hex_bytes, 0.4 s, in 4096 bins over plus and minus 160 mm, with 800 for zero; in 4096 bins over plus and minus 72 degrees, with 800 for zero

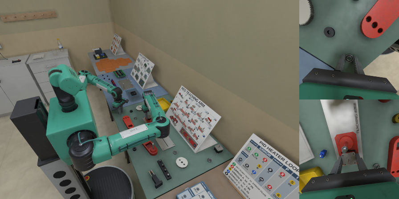R -37 868 979, 1 100 -1, -91 0 -42, 42. L -300 898 1091, 0 100 0, -59 0 -81, 27. Base. Camera 1713, -3 58 81, 100 4 0

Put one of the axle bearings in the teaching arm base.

7F880380B7FC7FF8017C0800800800800800800FDD800800800
